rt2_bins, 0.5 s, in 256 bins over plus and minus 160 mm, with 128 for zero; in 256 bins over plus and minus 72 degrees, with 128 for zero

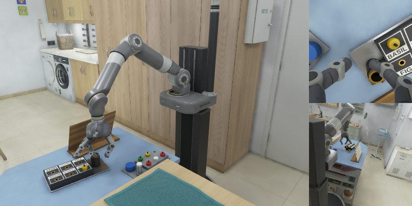R 689 55 104, 3 2 -100, 74 -68 1, 33, tips 0 -29 175, 30 117 164, 0 27 178, -30 117 164. Base. Camera 1181 979 737, -64 -69 -34, -73 68 -1

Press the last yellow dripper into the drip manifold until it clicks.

0 42 156 129 137 119 127 197 128 128 128 128 131 125 128 128 128 128 131 125 128 128 128
